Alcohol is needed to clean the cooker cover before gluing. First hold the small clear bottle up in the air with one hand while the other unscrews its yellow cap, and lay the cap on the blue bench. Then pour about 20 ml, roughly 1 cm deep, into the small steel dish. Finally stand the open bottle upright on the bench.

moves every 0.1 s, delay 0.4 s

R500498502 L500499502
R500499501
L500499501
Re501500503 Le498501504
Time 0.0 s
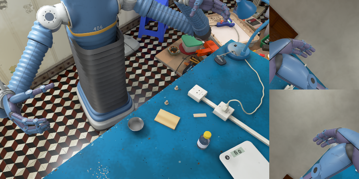C552 R438636344599488510510495401116t515473639i523611642m506611642r489611637e337745415 L576627445496498400400504504116t515527639i523389642m506389642r489389637e611725549

Re500498505 L500499501e497500507
Re500497506 Le497499509
Re500498507 Le497500510
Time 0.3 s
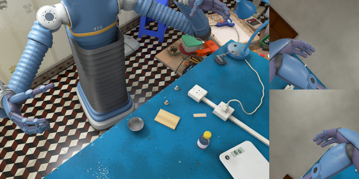C552 R438636344599488510510495401116t515473639i523611642m506611642r489611637e337745415 L576627445496498400400504504116t515527639i523389642m506389642r489389637e611725549

R501500501e500497508 Le496499511
Re500496509 L501500501e496498512
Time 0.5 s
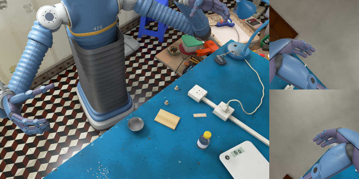C552 R438636343599487510510495401116t515473639i523611642m506611642r489611637e337744416 L576626444496498400400504504116t515527639i523389642m506389642r489389637e610724550

Re500495510 Le496497514
R500500502e499494511 Le495496515
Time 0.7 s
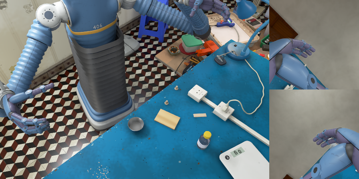C552 R438636344599488510510495401116t515473639i523611642m506611642r489611637e337743417 L576626445496498400400504504116t515527639i523389642m506389642r489389637e610723552

Re499493512 Le494495516
Re499492512 Le494494516
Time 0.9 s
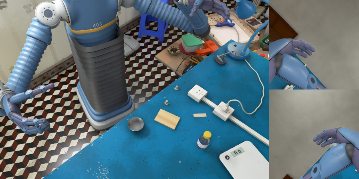C552 R438636344599487510510495401116t515473639i523611642m506611642r489611637e336742419 L576626445496498400400504504116t515527639i523389642m506389642r489389637e609722555

Re500492512 Le494494516
Re500492512 Le494494516
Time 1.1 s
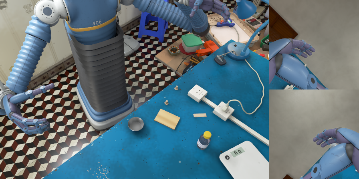C552 R438636344599487510510495401116t515473639i523611642m506611642r489611637e336740421 L576627445496498400400504504116t515527639i523389642m506389642r489389637e608721558

Re499491512 Le494493515
Re499491511 Le493494515
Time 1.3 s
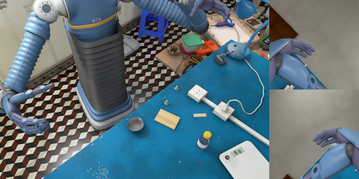C552 R438636344599487510510495401116t515473639i523611642m506611642r489611637e335739424 L576627445496498400400504504116t515527639i523389642m506389642r489389637e607719561

R500498501e500491511 Le493493514
Re500490511 Le493493514
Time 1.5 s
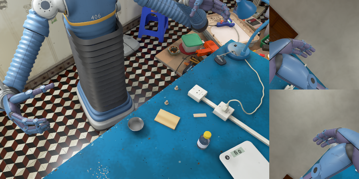C552 R438636344599488510510495401116t515473639i523611642m506611642r489611637e335737427 L576627445496498400400504504116t515527639i523389642m506389642r489389637e606718565

Re500490511 Le493492514
Re500490511 Le493491514
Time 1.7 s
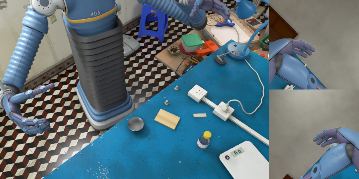C552 R438636344599487510510495401116t515473639i523611642m506611642r489611637e334735429 L576627445496498400400504504116t515527639i523389642m506389642r489389637e605716568

Re500490511 Le493491514
Re501490511 Le493491514
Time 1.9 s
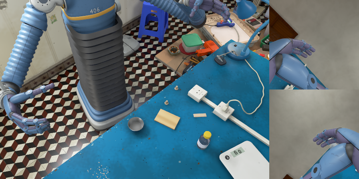C552 R438636344599488510510495401116t515473639i523611642m506611642r489611637e334732432 L576627445496498400400504504116t515527639i523389642m506389642r489389637e603714571

Re501490511 L500498501e493490514
R500498501e501489511 Le493489514
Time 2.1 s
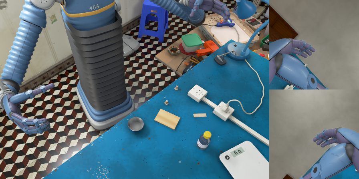C552 R438636344599487510510495401116t515473639i523611642m506611642r489611637e334730434 L576627445496498400400504504116t515527639i523389642m506389642r489389637e602712574

Re501489511 Le493489513
Re501491509 L499499502e494492511
